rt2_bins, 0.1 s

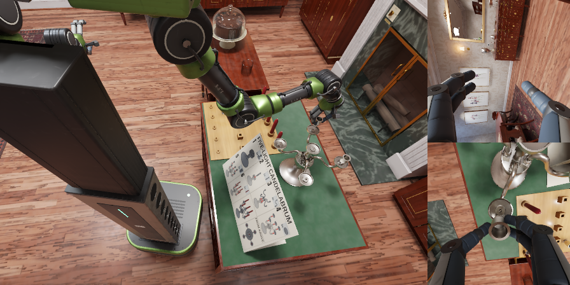R 320 -759 1044, -3 1 -100, -21 98 2, 20, tips 0 -20 144, 12 18 146, -12 17 146. L 501 325 1233, 95 24 -18, -17 -4 -98, 80, tips 0 49 146, 12 -48 147, -12 -48 147. Base. Camera -347 -345 1817, 53 5 -85, 12 -99 2

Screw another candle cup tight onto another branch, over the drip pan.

0 126 128 127 128 129 131 244 128 128 128 128 128 128 128 128 128 128 128 128 128 128 128 93 128 128 128 128 128 128 128 128 128 128 128 128
